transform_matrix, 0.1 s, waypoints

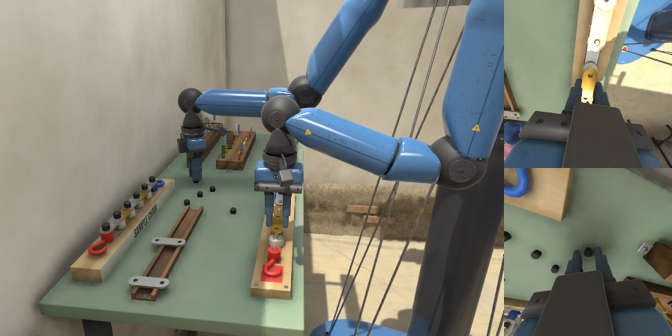R 573 -278 26, 0 0 -100, 27 -96 0, 27. L 389 97 68, 0 0 -100, -97 23 0, 24. Base. Camera 522 777 452, -11 -93 -36, -99 11 1
right matrix: 0.961 0.275 -0.001 0.573 0.275 -0.961 0.000 -0.278 -0.001 -0.001 -1.000 0.026; gripper: 0.027
left matrix: -0.234 -0.972 -0.002 0.389 -0.972 0.234 0.000 0.097 0.001 0.002 -1.000 0.068; gripper: 0.024
base: 0.000 0.000 0.000

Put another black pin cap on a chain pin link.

right matrix: 0.962 0.272 0.002 0.573 0.272 -0.962 -0.002 -0.278 0.001 0.002 -1.000 0.014; gripper: 0.000
left matrix: -0.229 -0.973 -0.001 0.389 -0.973 0.229 -0.001 0.097 0.001 0.001 -1.000 0.056; gripper: 0.000
base: 0.000 0.000 -0.001
